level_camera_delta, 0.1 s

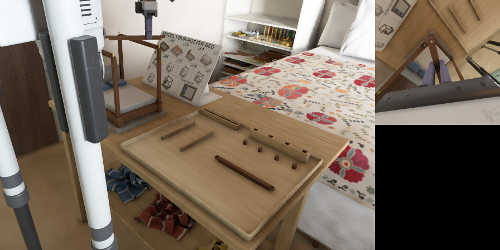R -133 226 1065, 0 100 -1, 28 -1 -96, 13. Base. Camera 571, 2 49 87, 100 -5 0

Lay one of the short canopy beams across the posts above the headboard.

R452499546501485500493
